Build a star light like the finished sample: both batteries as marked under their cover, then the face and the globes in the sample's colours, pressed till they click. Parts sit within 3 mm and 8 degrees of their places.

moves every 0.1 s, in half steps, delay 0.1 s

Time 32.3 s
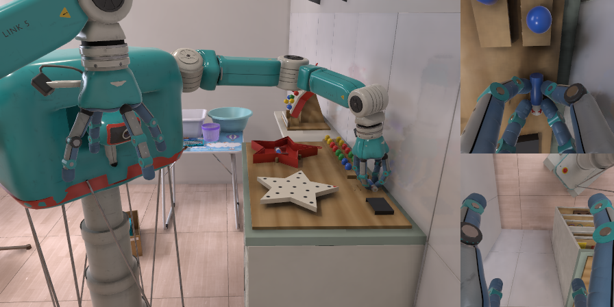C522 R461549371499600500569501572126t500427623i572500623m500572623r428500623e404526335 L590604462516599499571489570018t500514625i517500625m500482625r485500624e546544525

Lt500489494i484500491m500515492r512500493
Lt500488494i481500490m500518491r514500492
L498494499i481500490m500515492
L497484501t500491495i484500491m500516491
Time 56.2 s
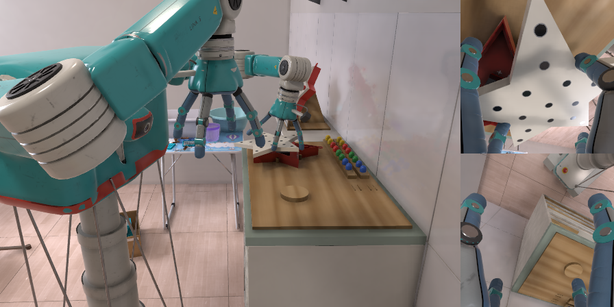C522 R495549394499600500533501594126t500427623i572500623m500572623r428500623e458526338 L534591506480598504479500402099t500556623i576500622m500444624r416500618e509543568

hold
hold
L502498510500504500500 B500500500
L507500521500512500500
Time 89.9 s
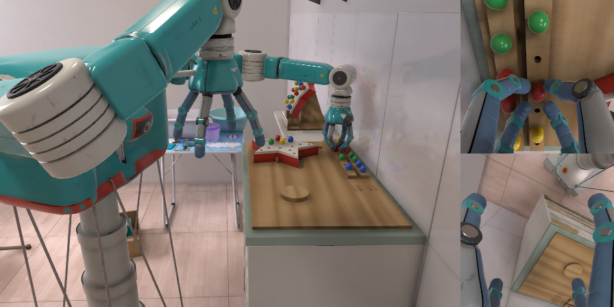C522 R495549394499600500533501594126t500427623i572500623m500572623r428500623e458526338 L583600521500600500428500430024t500519623i519500623m500482623r481500623e518542553

hold
hold
L498498499t500496500i497500500m500503500r503500500
L498502499t500492500i492500500m500507500r508500500
Lt500496498i494500498m500505498r506500498
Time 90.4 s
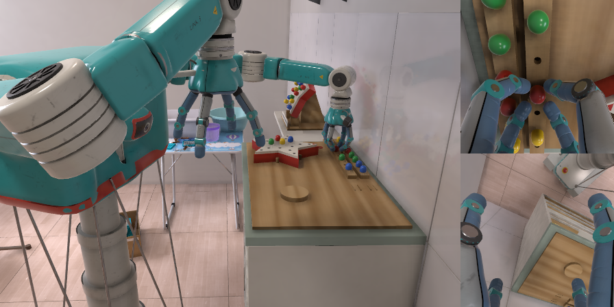C522 R495549394499600500533501594126t500427623i572500623m500572623r428500623e458526338 L583601521500600500428500430022t500518623i519500623m500482623r482500623e517542553

Lt500498500i498500500m500502500r502500500
Li499500499m500501499r502500499
L497494501t500493497i491500496m500509496r509500496
L497486501t500488494i484500492m500516492r517500491
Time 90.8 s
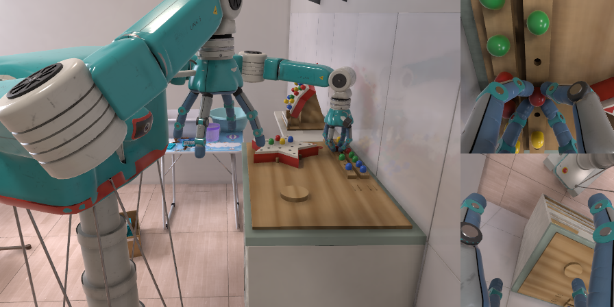C522 R495549394499600500533501594126t500427623i572500623m500572623r428500623e458526338 L583602521500600500428500430016t500514623i515500623m500485623r485500623e517543553

L497476501t500487493i481500490m500519490r519500489
L496458500i483500490m500518490
L487442498
L462436495
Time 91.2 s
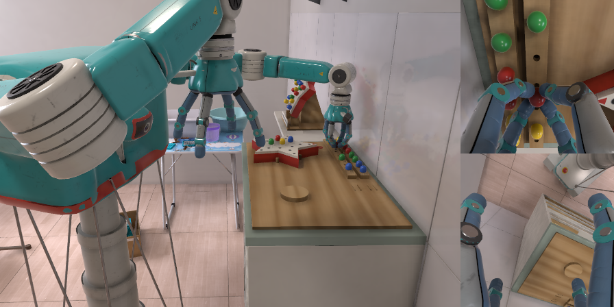C522 R495549394499600500533501594126t500427623i572500623m500572623r428500623e458526338 L583599521500600500428500430012t500512622i513500622m500487622r487500622e517540553

L436442491500504500500
L414460489500516500500
L404480487500530500500
L400492487499540502500
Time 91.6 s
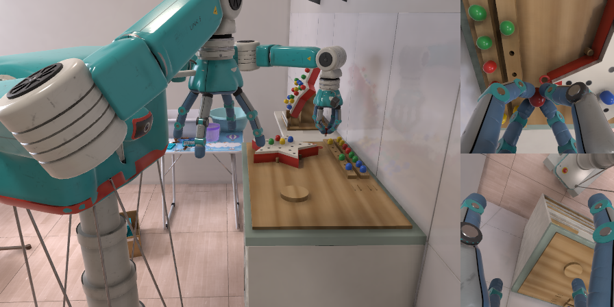C522 R495549394499600500533501594126t500427623i572500623m500572623r428500623e458526338 L573587519501600500426501432012t500512622i513500622m500487622r487500622e512534563

L401496485499544502500
L407500486499542502500
L415502487499536502500
L431504491499524502500
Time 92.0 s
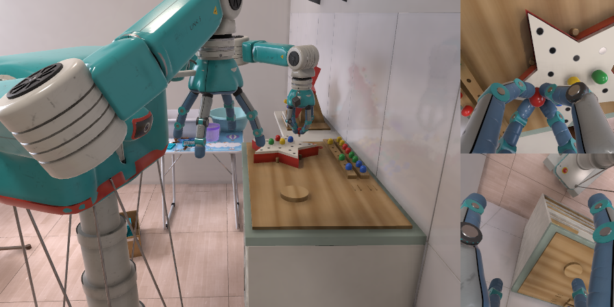C522 R495549394499600500533501594126t500427623i572500623m500572623r428500623e458526338 L550586516501600500409501460012t500512622i513500622m500487622r487500622e504531573

L448506492499512502500
L467506495
L481506497
L493504501
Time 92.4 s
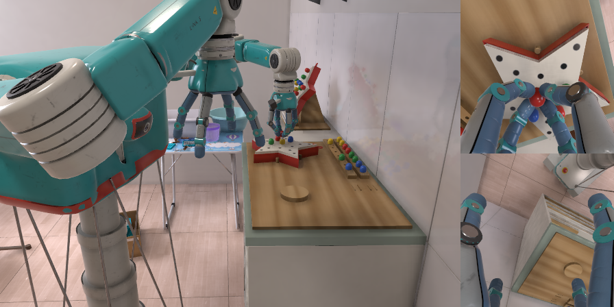C522 R495549394499600500533501594126t500427623i572500623m500572623r428500623e458526338 L539587514500600500404500471012t500512622i513500622m500487622r487500622e501530577

L497500501
hold
hold
L498508499
L497520501
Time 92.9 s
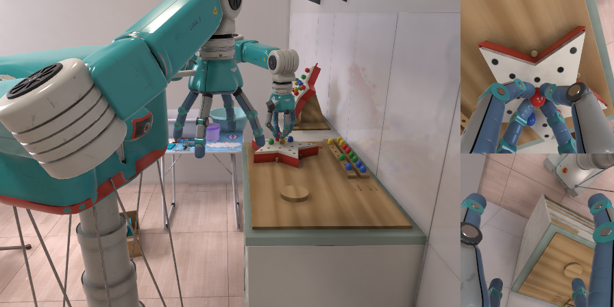C522 R495549394499600500533501594126t500427623i572500623m500572623r428500623e458526338 L538588514500600500404500470012t500512622i513500622m500487622r487500622e501531577

L497528501
L497528501
L500522500
L500514500
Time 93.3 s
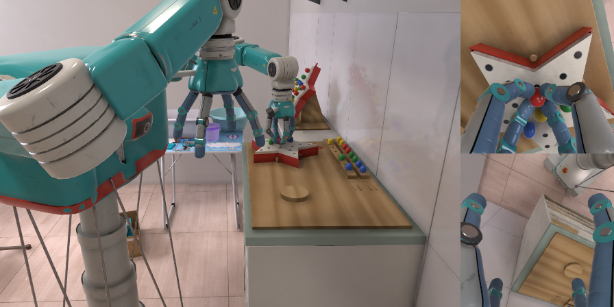C522 R495549394499600500533501594126t500427623i572500623m500572623r428500623e458526338 L538594515500600500404500470012t500512622i513500622m500487622r487500622e501533577

L497508501
L497502501
hold
hold
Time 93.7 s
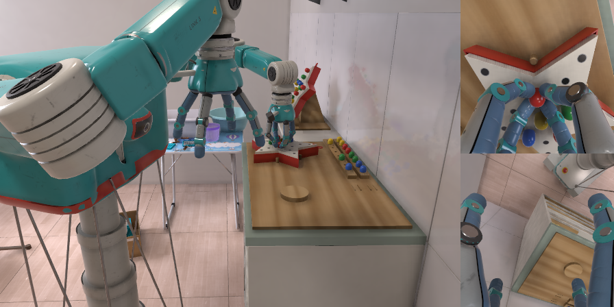C522 R495549394499600500533501594126t500427623i572500623m500572623r428500623e458526338 L538596514500600500404500470012t500512622i513500622m500487622r487500622e501534577

L499498502t500494497i491500496m500509496r509500496
L499496502t500499500i499500500m500501500r501500500
Lt500501500i501500500m500499500r499500500
L498496499t500503500i502500500m500497500r497500500
L498488499t500503499i503500499m500497499r497500499
L503476499
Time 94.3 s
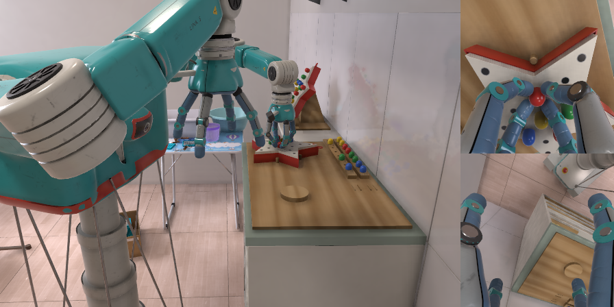C522 R495549394499600500533501594126t500427623i572500623m500572623r428500623e458526338 L538596514500600500404500470017t500515623i515500623m500484622r485500623e501534577

L522466486501498498500t500502500i502500500m500499500r498500500
L544466470500492500500t500502501i502500501m500498501r498500501
L568476453500478500500i502500501r498500501
L584488446500466500500e557510428
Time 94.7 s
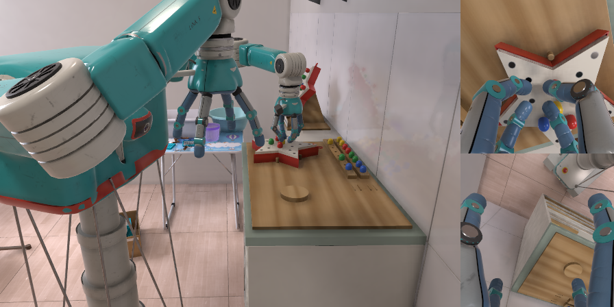C522 R495549394499600500533501594126t500427623i572500623m500572623r428500623e458526338 L544589510500600500406500466022t500518623i517500622m500482622r482500623e505534573

L591494442500458500500t500501500e557510414
L592496440501456498500
L590498439501460498500m500499500
L590502439499466497500i501500500
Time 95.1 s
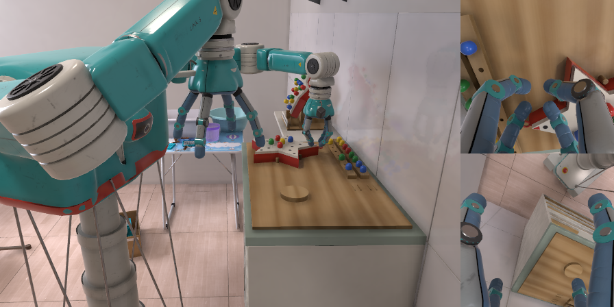C522 R495549394499600500533501594126t500427623i572500623m500572623r428500623e458526338 L564589497499600500420500440023t500519623i518500623m500482623r482500623e516536556

L583514445499480497500
L574528454
L548542470
L520548485501500498500
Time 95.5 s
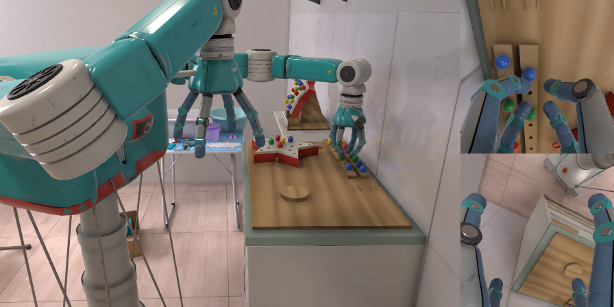C522 R495549394499600500533501594126t500427623i572500623m500572623r428500623e458526338 L579592487500600500428499430024t500519623i519500623m500481623r482500623e523539533

L504540500
L499524502
L497510501
hold
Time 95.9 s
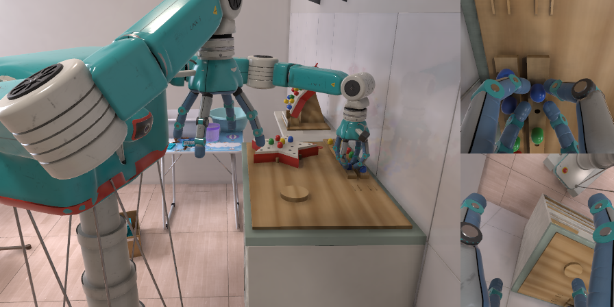C522 R495549394499600500533501594126t500427623i572500623m500572623r428500623e458526338 L582601485500600500428500430024t500519623i519500623m500481623r482500623e524543528

hold
hold
L499500502t500495500i492500500m500507500r504500500
L498502504i490500500m500510500
Lt500495500i495500500m500504500r505500500
